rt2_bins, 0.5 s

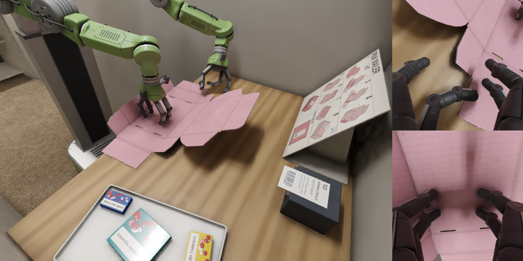R 586 17 817, 0 -1 -100, 99 14 0, 59, tips 19 -38 147, 18 38 146, -18 38 146, -18 -38 146. L 654 300 842, 27 -58 -77, -76 -62 20, 85, tips 18 50 147, 18 -51 147, -18 22 117, -18 51 147. Base. Camera 1096 -363 1318, -46 57 -68, 76 64 3

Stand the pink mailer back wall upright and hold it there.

0 128 128 128 128 128 128 127 128 128 128 128 128 128 128 128 128 128 127 128 126 97 121 128 128 135 83 128 128 128 128 128 128 128 129 121 128 128 128 128 128 128
